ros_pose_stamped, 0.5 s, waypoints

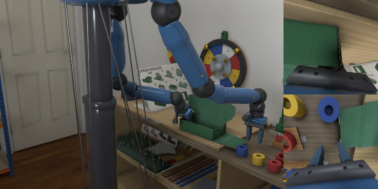R 570 -292 52, 1 -2 -100, -28 96 -2, 45. L 458 74 44, 60 20 -78, -22 97 8, 15. Base. Camera -583 -1170 685, 48 83 -29, 86 -50 0
right_pose: {position: {x: 0.5701, y: -0.2918, z: 0.0521}, orientation: {x: -0.142, y: 0.990, z: -0.009, w: 0.003}}
right_gripper: {position: 0.0455}
left_pose: {position: {x: 0.4577, y: 0.0740, z: 0.0439}, orientation: {x: -0.090, y: 0.939, z: 0.075, w: 0.324}}
left_gripper: {position: 0.0151}
base: {forward: 0.0000, left: 0.0000, turn_left: 0.000}

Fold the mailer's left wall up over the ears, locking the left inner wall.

right_pose: {position: {x: 0.5705, y: -0.2920, z: 0.0509}, orientation: {x: -0.142, y: 0.990, z: -0.009, w: 0.002}}
left_pose: {position: {x: 0.4595, y: 0.0796, z: 0.0312}, orientation: {x: -0.086, y: 0.931, z: 0.096, w: 0.341}}
left_gripper: {position: 0.0100}
base: {forward: 0.0001, left: 0.0000, turn_left: 0.000}
